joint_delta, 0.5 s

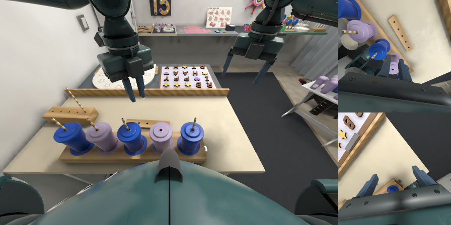R joints 119 48 -103 94 -70 96 -105, 470 -248 1084, 1 1 -100, -50 -87 -1, 94. L joints 133 31 -113 111 127 -80 109, 370 96 1081, -3 -2 -100, 64 -77 -1, 22. Torso joints 369. Base. Head 0 48. Camera 108 0 1295, 67 0 -74, 0 -100 0

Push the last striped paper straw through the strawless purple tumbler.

R499500499501499499500500 L501661446471424428303500 T501 B500500500 E501500
